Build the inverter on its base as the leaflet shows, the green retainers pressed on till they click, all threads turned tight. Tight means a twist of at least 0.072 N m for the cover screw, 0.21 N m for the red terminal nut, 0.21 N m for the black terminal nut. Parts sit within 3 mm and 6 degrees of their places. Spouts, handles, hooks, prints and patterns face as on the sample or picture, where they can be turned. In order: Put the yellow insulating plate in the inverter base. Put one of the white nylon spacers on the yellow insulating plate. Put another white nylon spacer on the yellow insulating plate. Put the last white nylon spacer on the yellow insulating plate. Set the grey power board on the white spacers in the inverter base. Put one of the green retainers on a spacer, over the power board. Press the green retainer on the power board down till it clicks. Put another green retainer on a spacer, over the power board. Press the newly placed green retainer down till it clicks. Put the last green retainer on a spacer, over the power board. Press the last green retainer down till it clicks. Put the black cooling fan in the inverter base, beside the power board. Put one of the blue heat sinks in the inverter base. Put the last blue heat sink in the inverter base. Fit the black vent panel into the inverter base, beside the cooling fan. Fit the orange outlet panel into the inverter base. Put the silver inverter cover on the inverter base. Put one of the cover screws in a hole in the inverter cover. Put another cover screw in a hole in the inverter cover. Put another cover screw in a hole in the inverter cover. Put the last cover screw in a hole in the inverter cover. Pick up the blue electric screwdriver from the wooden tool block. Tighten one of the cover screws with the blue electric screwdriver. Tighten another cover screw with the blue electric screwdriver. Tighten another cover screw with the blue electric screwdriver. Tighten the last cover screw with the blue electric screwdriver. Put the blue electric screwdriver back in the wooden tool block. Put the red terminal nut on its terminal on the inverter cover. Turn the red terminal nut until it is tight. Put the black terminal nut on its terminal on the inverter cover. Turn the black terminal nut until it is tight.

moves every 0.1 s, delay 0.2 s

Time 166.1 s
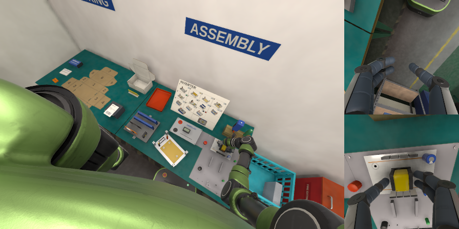C561 R599741313500600500586500449051t500465645i512533646m488534647e566653240 L360715314500600500486500401029t500524645i512478646m488478646e432651281

Rt500510497i500493498m500493498
Rt500521492i500485495m500485495
Rt500530487i500477492m500477492
hold
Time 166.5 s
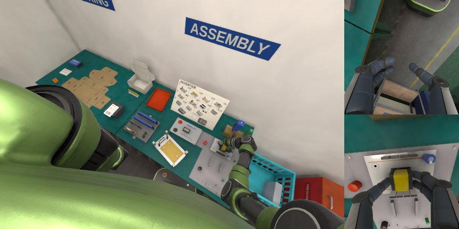C561 R599741313500600500586500449041t500471646i512529647m488528647e566653240 L360715314500600500486500401029t500524645i512478646m488478646e432651281

Rt500529488i500476492m500476492
Ri500475492m500475492
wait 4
R501499498
hold
hold
R500499499
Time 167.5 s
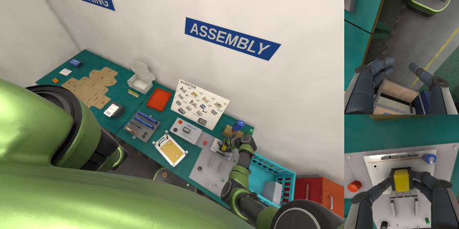C561 R599741313500600500586500449039t500472645i512528646m488528647e566653240 L360715314500600500486500401029t500524645i512478646m488478646e432651281

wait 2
R500492499
R498486499
R490481499500501500500
R480478498500502500500
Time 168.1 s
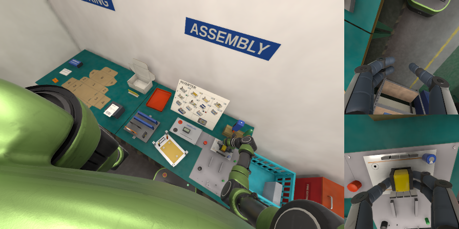C561 R599741313500600500586500449039t500472645i512528646m488528647e566653240 L360715314500600500486500401029t500524645i512478646m488478646e432651281

R466474498500503500500
R454470497500504500500
R445467497500504500500
R440465496500505500500
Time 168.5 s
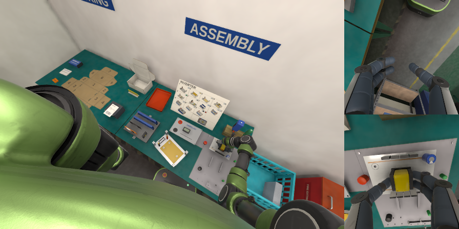C561 R593734312500600500585499447039t500472645i512528646m488528647e561654235 L360715314500600500486500401029t500524645i512478646m488478646e432651281

R437466496500505500500
R435469496500505500500
R433477496501505500500
R431485496501506501500
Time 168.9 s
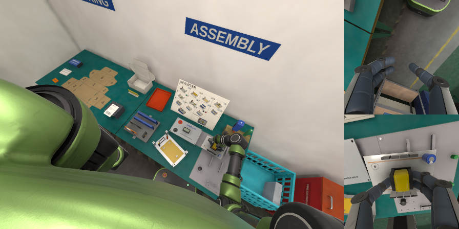C561 R574723312501600499582499443039t500472645i512528646m488528647e555654224 L360715314500600500486500401029t500524645i512478646m488478646e432651281

R429492496500506501500
R428496496500506501500
R428498497500506501500
R428500496500506501500
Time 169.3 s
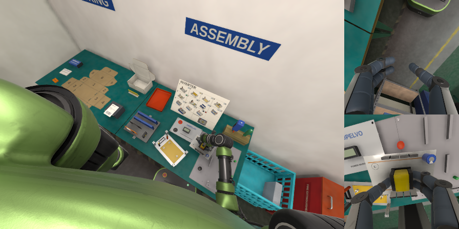C561 R551718311502600499578498437039t500472645i512528646m488528647e554654215 L360715314500600500486500401029t500524645i512478646m488478646e432651281

R427499496500506501500
R428499496500505500500
R429499496500505500500
R433502497500505500500
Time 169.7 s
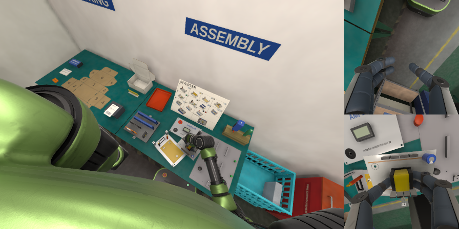C561 R527717311502600498573498432039t500472645i512528646m488528647e558654215 L360715314500600500486500401029t500524645i512478646m488478646e432651281

R445511497501504501500
R460521497501503501500
R478532498
R491537498
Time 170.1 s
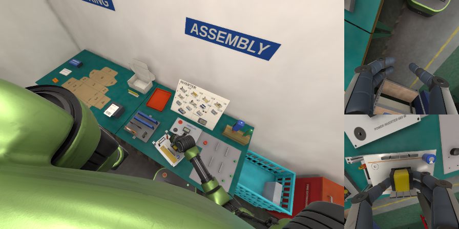C561 R505718310502600498570497428039t500472645i512528646m488528647e557654222 L360715314500600500486500401029t500524645i512478646m488478646e432651281

R498535499
R500528499
R501517499
hold
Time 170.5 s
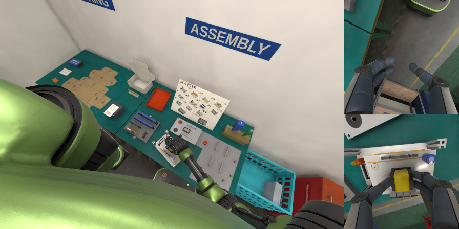C561 R499730310502600499568498427039t500472645i512528646m488528647e555654226 L361715314500600500486500401029t500524645i512478646m488478646e432651281

hold
Rt500528489
hold
hold
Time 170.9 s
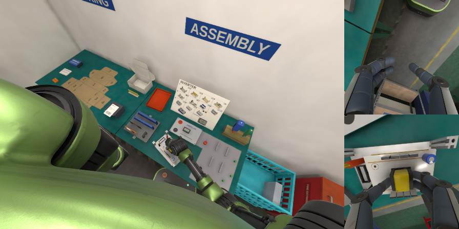C561 R499735310502600499569498427039t500472645i512528646m488528647e555654227 L360715314500600500486500401029t500524645i512478646m488478646e432651281

R500500499
R500502499499500500500
R500504499
R500505499
R500506499
R500506499
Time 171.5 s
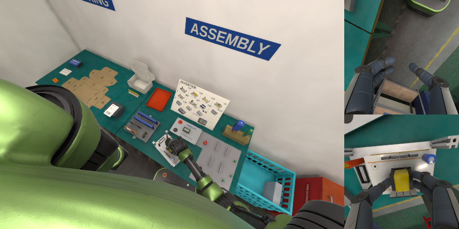C561 R499736310502600498569498427039t500472645i512528646m488528647e554654228 L360715314500600500486500401029t500524645i512478646m488478646e432651281

R501506499
R501506499
R501507499
R500505499
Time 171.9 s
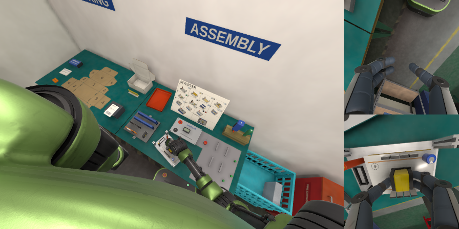C561 R499738310502600498569497427039t500472645i512528646m488528647e554654228 L360715314500600500486500401029t500524645i512478646m488478646e432651281

R501503498500500499500
hold
hold
R500499499
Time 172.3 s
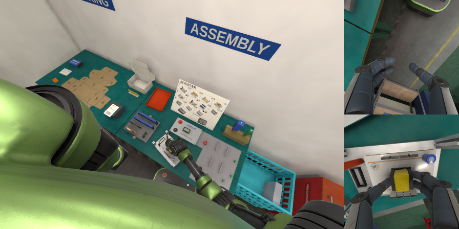C561 R499740310502600498568497427039t500472645i512528646m488528647e554654229 L360715314500600500486500401029t500524645i512478646m488478646e432651281

hold
R500500499t500524492i500478493m500478493
Rt500510498i500491498m500491498
Rt500499500i500501500m500501500
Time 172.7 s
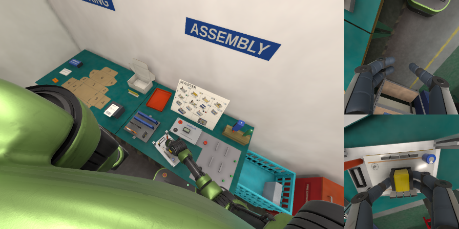C561 R499740310502600498568497427039t500472645i512528646m488528647e553654229 L360715314500600500486500401029t500524645i512478646m488478646e432651281

Rt500498500i500502500m500502500
Rt500497500i500503500m500503500
Rt500497500i500503500m500503500
Rt500494500i500505500m500505500
hold
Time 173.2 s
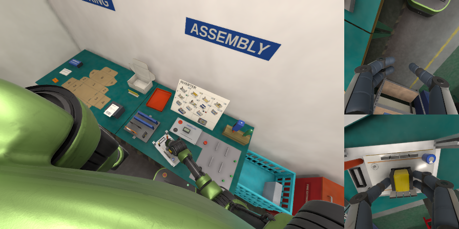C561 R499740310502600498568497427045t500469645i512531647m488531647e553654229 L360715314500600500486500401029t500524645i512478646m488478646e432651281

hold
hold
hold
R501492499t500499501
R501482499t500502501i500498500m500497500
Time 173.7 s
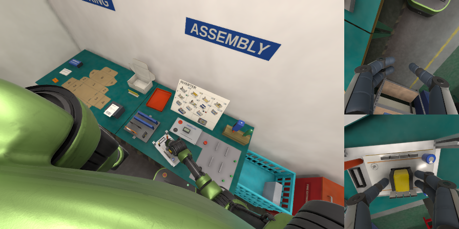C561 R499740310502600498568497427055t500464645i512536647m488535647e553654229 L360715314500600500486500401029t500524645i512478646m488478646e432651281

R508474497500499501500t500511500i500489500m500489500
R518471495500496501500t500512500i500488500m500488500
R533472491500492500500t500512500i500488500m500489500
R547474487500489500500t500506499i500496499m500495499
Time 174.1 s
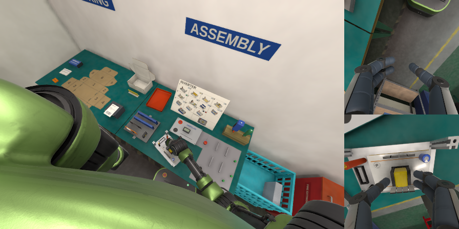C561 R500735309502600498569497428044t500469646i512530647m488530647e555654228 L361715314500600500486500401029t500524645i512478646m488478646e432651281

R556479481500486500500t500502500i500499500m500498500
R560486475500485500500t500506498i500496499m500495499
R561492470501484500500t500514495i500489497m500489497
R561497466501484500500t500501500i500499500m500499500
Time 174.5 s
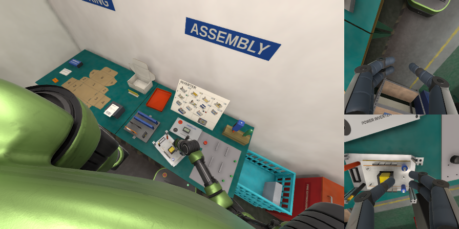C561 R515727305502600498578497437029t500477645i512523646m488523646e559654218 L360715314500600500486500401029t500524645i512478646m488478646e432651281

R560499465500484500500t500495502i500501501
R560500464500483500500t500492503i500504502
R560500464500483500500
R560500464500483500500
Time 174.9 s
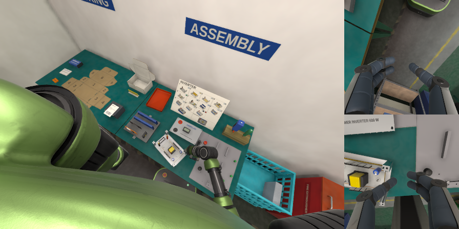C561 R535725294501600499588498452023t500480645i512520646m488519646e558652204 L360715314500600500486500401029t500524645i512478646m488478646e432651281

R559504463500484500500
R559508463500484500500
R557515461500484500500
R555520461500484499500
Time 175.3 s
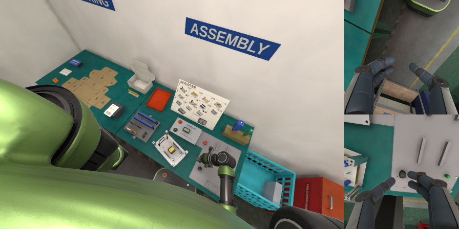C561 R555726282500600500595500470026t500478645i512521647m488521646e548650197 L360715315500600500486500401029t500524645i512478646m488478646e432651281

R553523460499485499500
R552525460499485499500
R548524462499486500500
R543522466499488500500
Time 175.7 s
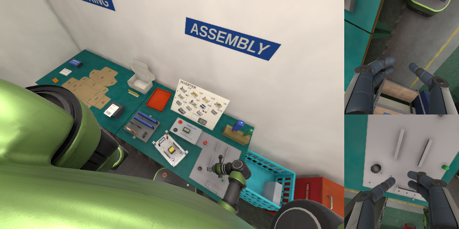C561 R573732270500600501599500487026t500478645i512521647m488521646e538650203 L360715314500600500486500401029t500524645i512478646m488478646e432651281

R535517473499490499500
R527513480499493499500
R517508487498495499500
R510504493
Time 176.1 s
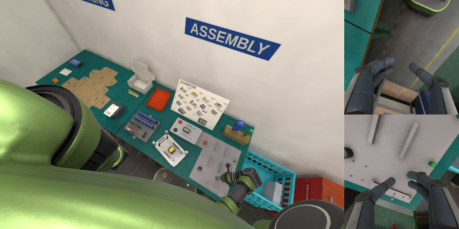C561 R586739259499600501600501500026t500478645i512521647m488521646e537652213 L360715314500600500486500401029t500524645i512478646m488478646e432651281

hold
hold
hold
hold
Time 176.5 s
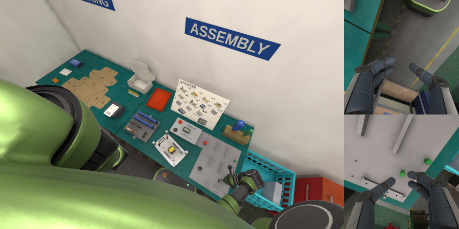C561 R589740257500600500600500504026t500478645i512521647m488521646e539652216 L360715314500600500486500401029t500524645i512478646m488478646e432651281

hold
hold
R501501499
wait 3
R500506500
R500512500501500500500t500504500i500496500m500496500
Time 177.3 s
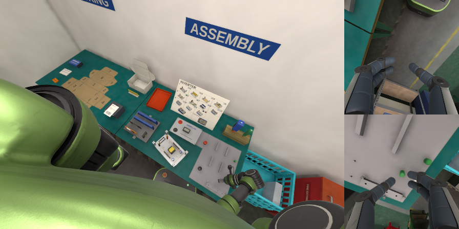C561 R589741257500600500600500504026t500478645i512521647m488521646e539652216 L360715314500600500486500401029t500524645i512478646m488478646e432651281

R500516500t500505500i500495500
R501516500t500501500i500499500m500499500
R501514500t500503499i500497499m500498499
R500512499t500502500i500499500m500498500
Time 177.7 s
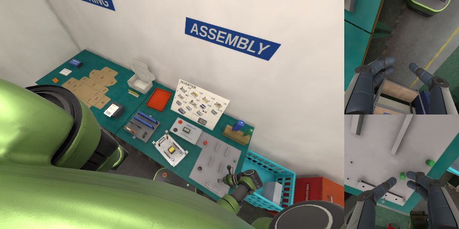C561 R589744257500600500600500504019t500481645i512518647m488518646e540653216 L360715314500600500486500401029t500524645i512478646m488478646e432651281

Rt500503499i500497499
hold
R501501499t500502500m500499500
Rt500500501i500500501
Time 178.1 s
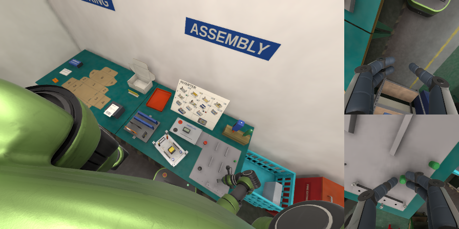C561 R589748257500600500600500504015t500483645i512516646m488516646e541653217 L360715314500600500486500401029t500524645i512478646m488478646e432651281

Rt500501500i500499500m500498500
Rt500504501i500497501m500496501
Ri500496500m500496500
Rt500504500i500496500m500495500
Rt500505500i500495500m500494500
Rt500506500i500495500
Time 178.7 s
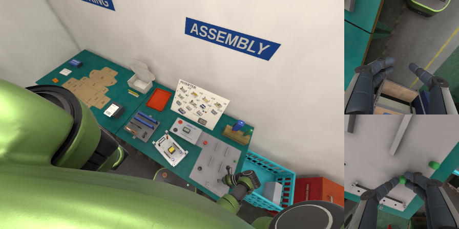C561 R589748257500600500600500504009t500487646i512513647m488513647e541653217 L360715314500600500486500401029t500524645i512478646m488478646e432651281

Rt500501500i500501500m500494500
Rt500503498i500498499m500497498
Rt500504497i500497498
Rt500506498i500495499m500496498
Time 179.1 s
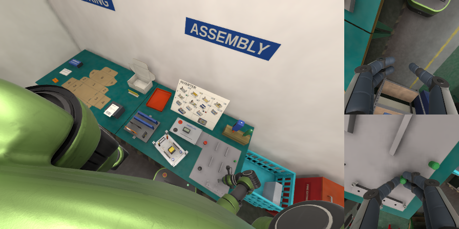C561 R589748257500600500600500504004t500489647i512511647m488510648e541653218 L360715314500600500486500401029t500524645i512478646m488478646e432651281

hold
hold
hold
hold
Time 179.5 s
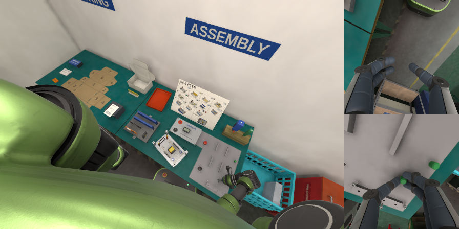C561 R589748257500600500600500504003t500490646i512510647m488510647e541653217 L360715314500600500486500401029t500524645i512478646m488478646e432651281

R500496500
R498492501
R493488504500499500500
R486487509500497500500
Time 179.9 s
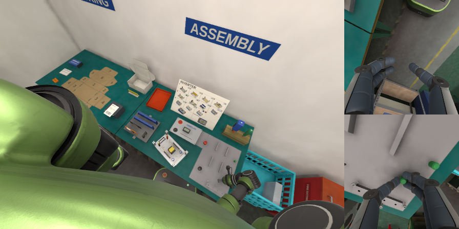C561 R589747257500600500600500504003t500490646i512510647m488510647e541653217 L360715314500600500486500401029t500524645i512478646m488478646e432651281

R476484516500495500500
R467481523500493500500
R458477529500491500500
R452475533500490501500
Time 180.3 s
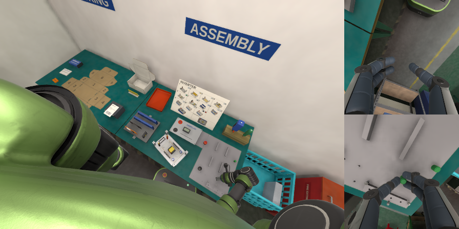C561 R584743261500600500600500507003t500490646i512510647m488510647e539652214 L360715314500600500486500401029t500524645i512478646m488478646e432651281

R449473535501489501500
R448474536501489501500
R447477537501489501500
R446481538501489501500
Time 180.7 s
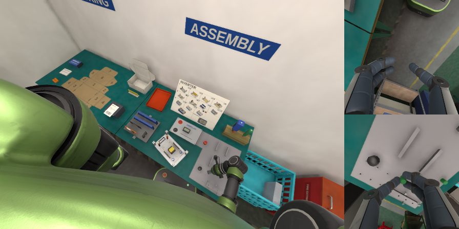C561 R568734272501600500598499519003t500490646i512510647m488510647e542651206 L360715314500600500486500401029t500524645i512478646m488478646e432651281

R444487539500488501500
R443492540500488501500
R442496540500488502500
R443499540501488502500
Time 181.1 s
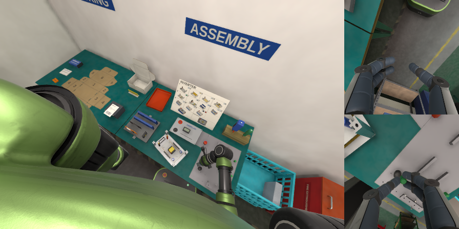C561 R550729285501600500595499531003t500490646i512510647m488510647e551652207 L360715315500600500486500401029t500524645i512478646m488478646e432651281

R443500540501488501500
R443500540501488501500
R443499540500488501500
R443499540500488501500
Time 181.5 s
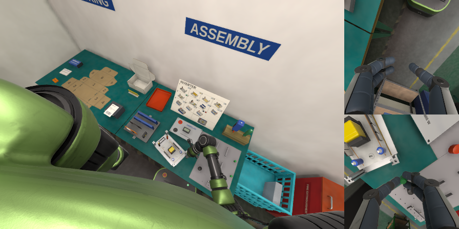C561 R531728298501600500590499544003t500490646i512510647m488510647e556654220 L360715314500600500486500401029t500524645i512478646m488478646e432651281

R443499540500488501500
R443499539500488501500
R445500538501488501500
R450503535501489501500
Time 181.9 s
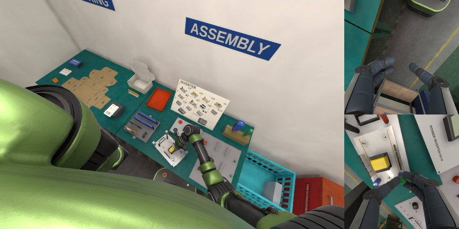C561 R512728312501600500583500556003t500490646i512510647m488510647e552653239 L360715314500600500486500401029t500524645i512478646m488478646e432651281

R461512526501492501500
R474522517500495501500
R487526508
R495523503
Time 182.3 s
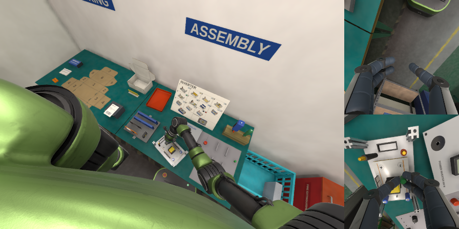C561 R497731323500600500575500566003t500490646i512510647m488510647e543648257 L361715314500600500486500401029t500524645i512478646m488478646e433651281

R500515500
hold
R501502498
hold
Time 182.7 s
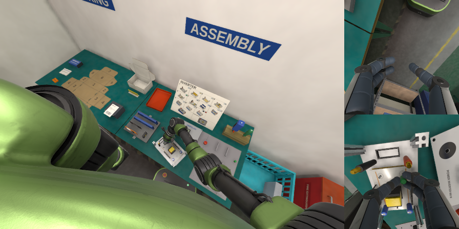C561 R494738325500600500575500567003t500490646i512510647m488510647e538644265 L361715314500600500486500401029t500524645i512478646m488478646e433651281

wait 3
R500499499
hold
hold
R500500498
R500503498
R500505498
R500506499
